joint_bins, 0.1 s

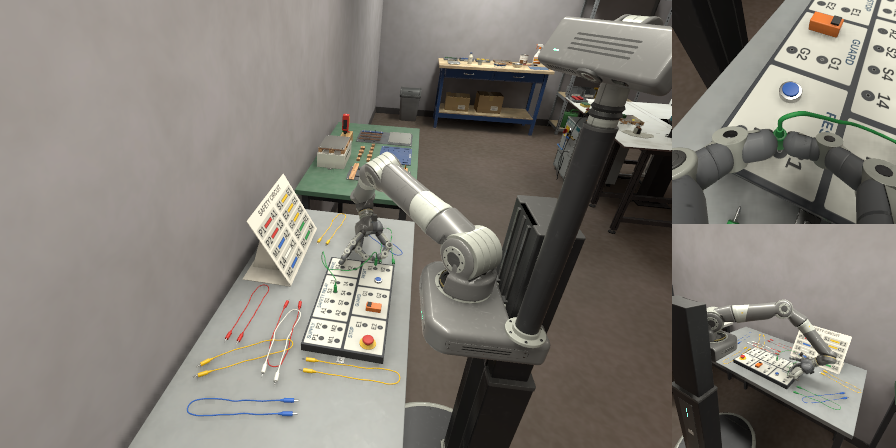R joints 49 74 -24 65 -111 -126 128, 299 -390 931, -26 77 -58, 95 32 0, 4, tips 0 -18 158, 30 126 155, 0 10 161, -30 126 155. Torso joints 875. Base. Camera 303 886 1844, 10 -85 -51, -99 -13 2

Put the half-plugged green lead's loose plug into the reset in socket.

128 129 128 127 128 128 128 0 128 128 128 128 128 128 128 128 128 128 128 128 128 128 128 128
